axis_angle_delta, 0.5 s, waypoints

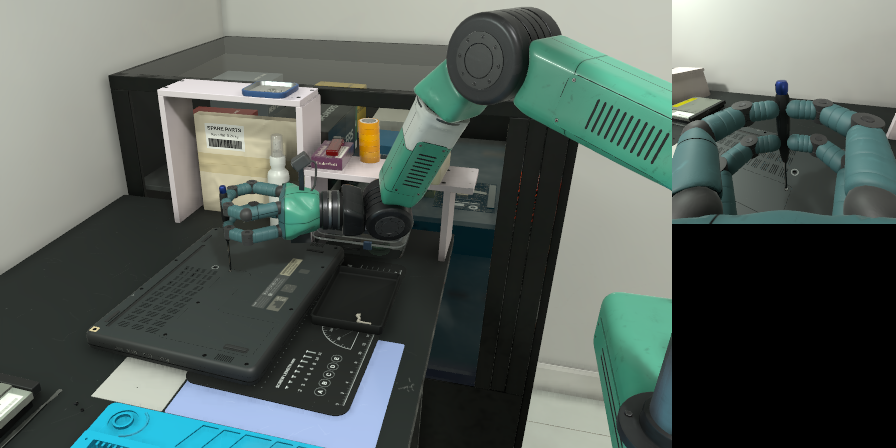R 280 697 911, -31 95 0, 95 31 0, 5, tips 19 -11 130, 18 10 130, -18 10 130, -18 -11 130. Camera -444 314 1280, 87 24 -44, 27 -96 0

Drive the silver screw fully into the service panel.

position: 0.0 0.1 0.0; gripper: 0.0; thumb: 0.0 1.1 -0.7; index: 0.0 -1.8 -1.3; middle: 0.0 -1.9 -1.4; ring: 0.0 2.1 -1.6
